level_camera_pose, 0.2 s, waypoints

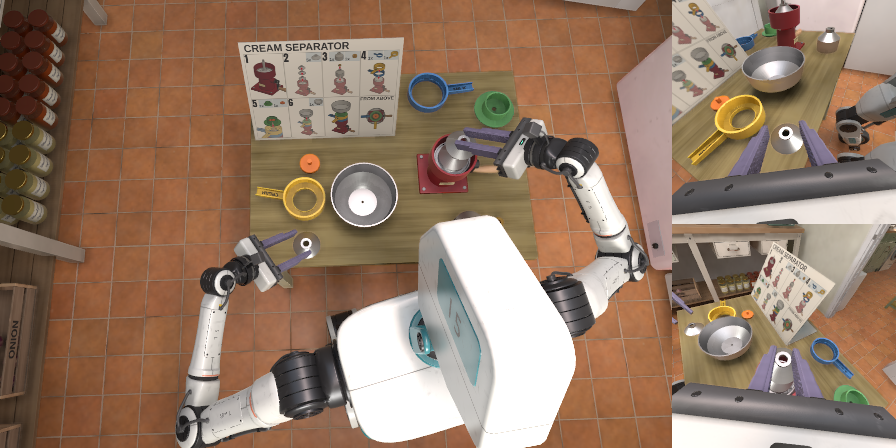R 302 993 438, -63 64 44, 57 0 82, 28. L -102 1170 218, 63 64 44, 57 0 -82, 56. Base. Camera 1979, 0 97 23, 100 0 0
R575748359437564544557500582028 L475793304563564544557500418056 B500500500

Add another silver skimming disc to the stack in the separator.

R575751359437564544558500582000 L475792305563564544557500418056
